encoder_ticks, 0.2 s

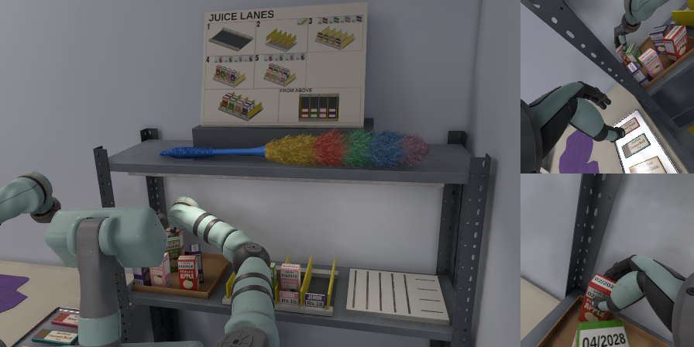R joints 109 30 -65 54 72 -63 93, 780 21 83, 28 44 -85, 96 -21 21, 32, tips 13 15 105, 18 61 106, 3 59 106. L joints 122 86 -60 116 130 -109 89, 492 209 187, 0 0 -100, -99 13 0, 48, tips 12 -9 104, 17 -70 105, 4 -70 105. Torso joints 124. Base. Camera -478 -273 648, 96 1 -29, -1 -100 -4
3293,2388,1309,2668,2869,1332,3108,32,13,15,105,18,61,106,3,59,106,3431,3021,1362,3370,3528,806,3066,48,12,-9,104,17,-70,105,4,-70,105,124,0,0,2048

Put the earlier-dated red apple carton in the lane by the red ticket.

3292,2388,1309,2669,2868,1332,3109,15,15,37,99,17,48,102,3,54,103,3431,3021,1362,3371,3529,806,3066,48,12,-9,104,17,-70,105,4,-70,105,124,0,0,2048
